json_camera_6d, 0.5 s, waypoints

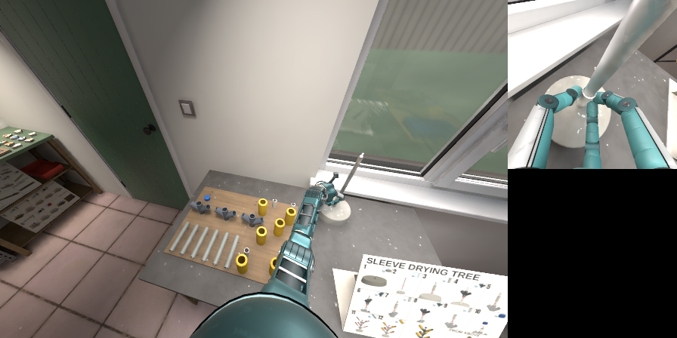R 412 146 828, 78 37 51, 6 77 -64, 15, tips 0 -27 158, 8 5 153, -9 5 153. Base. Head 8 43. Camera 792, 0 -73 -68
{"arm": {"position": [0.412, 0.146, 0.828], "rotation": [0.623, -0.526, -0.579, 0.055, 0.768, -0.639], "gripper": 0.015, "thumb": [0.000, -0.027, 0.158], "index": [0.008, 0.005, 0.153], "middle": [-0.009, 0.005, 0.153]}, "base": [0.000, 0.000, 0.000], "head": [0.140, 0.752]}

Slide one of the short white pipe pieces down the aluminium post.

{"arm": {"position": [0.413, 0.172, 0.853], "rotation": [0.623, -0.530, -0.576, 0.064, 0.768, -0.637], "gripper": 0.000, "thumb": [0.000, -0.015, 0.154], "index": [0.003, 0.002, 0.150], "middle": [-0.006, 0.003, 0.151]}, "base": [0.000, 0.000, 0.000], "head": [0.142, 0.753]}
